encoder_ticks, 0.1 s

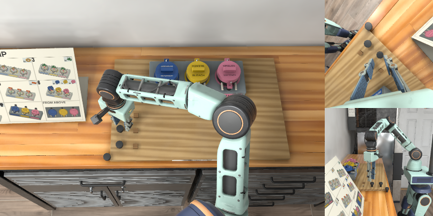R joints 7 42 69 95 -42 73 -78, 417 311 83, 0 -2 -100, 51 86 -1, 36. Torso joints 441. Base. Camera -56 187 1239, 42 -1 -91, -1 -100 1
2131,2531,2838,3132,1572,2879,1159,36,441,0,0,2048

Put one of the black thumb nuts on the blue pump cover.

2117,2537,2839,3132,1569,2873,1154,36,441,0,0,2048
